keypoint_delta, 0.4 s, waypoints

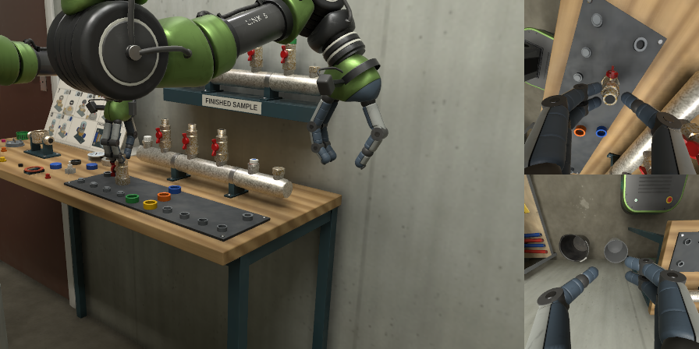R 135 180 751, 0 100 0, -84 0 54, 37, tips 0 -28 146, 12 27 147, -12 27 147. L -336 300 1188, 0 100 0, 29 0 96, 27, tips 0 22 145, 12 -22 147, -12 -22 147. Base. Camera 375, 1 28 96, 100 -3 0

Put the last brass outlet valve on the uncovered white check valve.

R500500500t500500500i500500500m500500500 L500500500496500487504500514t500492500i500508500m500509500 B500500500
